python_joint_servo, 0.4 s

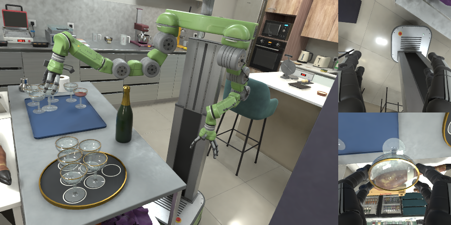R joints 37 28 46 48 137 127 39, 581 -558 283, 30 -17 -94, 50 87 0, 83, tips 18 -51 147, 18 48 147, -18 45 147, -18 -50 147. L joints -12 -53 0 138 148 102 -110, 133 186 5, 0 0 -100, 0 -100 0, 126, tips 18 74 147, 18 -74 147, -18 -74 147, -18 74 147. Torso joints 827. Base. Camera 1277 480 744, -82 -40 -42, -49 86 14
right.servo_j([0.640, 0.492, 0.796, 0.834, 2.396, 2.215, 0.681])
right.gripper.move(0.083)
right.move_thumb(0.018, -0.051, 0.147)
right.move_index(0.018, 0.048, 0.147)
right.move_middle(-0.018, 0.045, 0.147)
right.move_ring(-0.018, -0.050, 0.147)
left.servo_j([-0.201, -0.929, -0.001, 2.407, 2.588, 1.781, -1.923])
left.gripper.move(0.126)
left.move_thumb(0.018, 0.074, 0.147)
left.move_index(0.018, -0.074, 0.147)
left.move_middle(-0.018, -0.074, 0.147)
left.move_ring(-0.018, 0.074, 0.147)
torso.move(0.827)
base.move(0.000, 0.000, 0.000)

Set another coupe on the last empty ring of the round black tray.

right.servo_j([0.484, 0.626, 0.856, 0.725, 2.246, 2.361, 0.718])
right.gripper.move(0.068)
right.move_thumb(0.018, -0.040, 0.147)
right.move_index(0.018, 0.026, 0.145)
right.move_middle(-0.018, 0.027, 0.145)
right.move_ring(-0.018, -0.026, 0.145)
left.servo_j([-0.197, -0.922, -0.012, 2.410, 2.589, 1.779, -1.927])
torso.move(0.828)
